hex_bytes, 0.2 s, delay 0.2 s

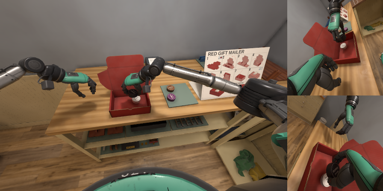R -60 419 392, -5 99 13, -97 -8 22, 48, tips 15 13 125, 24 74 125, 6 76 125, -10 43 56, -22 42 51. L -279 391 360, 0 100 1, -79 1 -61, 30, tips 15 -24 124, 21 -69 125, 4 -69 125, -12 -70 121, -28 -72 110. Base. Head -9 47. Camera 546, 0 75 66, 100 0 0

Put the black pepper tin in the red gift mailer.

81D8318097FF81A7F8A8C800800800800800800800800800800800800800800800800800800800800800B07800800800800800800800800800800800800800800800800800800800800
